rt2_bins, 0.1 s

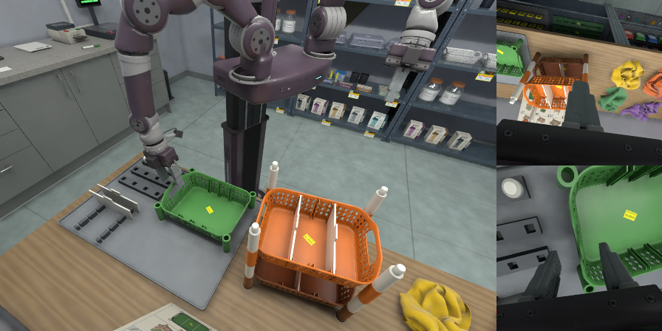R 11 -493 113, 20 7 -98, 90 38 21, 54. L 415 -5 428, 13 -34 -93, 93 36 0, 0. Base. Camera 567 -671 680, -52 51 -68, 67 74 5

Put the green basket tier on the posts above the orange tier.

0 128 128 126 128 128 128 108 128 128 128 128 128 128 255 128 128 128
